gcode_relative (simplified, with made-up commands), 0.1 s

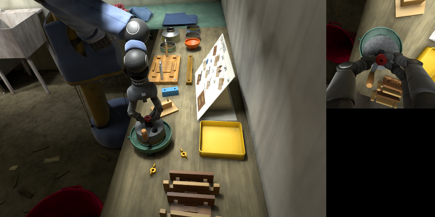R 263 -962 165, 0 0 -100, 100 6 0, 20, tips 0 -23 176, 15 20 177, -15 19 177. Base. Camera 257 -1622 796, 8 74 -67, 98 -19 -9

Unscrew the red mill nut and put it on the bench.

G91 G1 X0.0 Y0.0 Z0.0 A0.4 B0.2 C11.4 S4.3
M100 (thumb) 0.0 -1.2 0.1
M100 (middle) 0.0 1.1 0.0
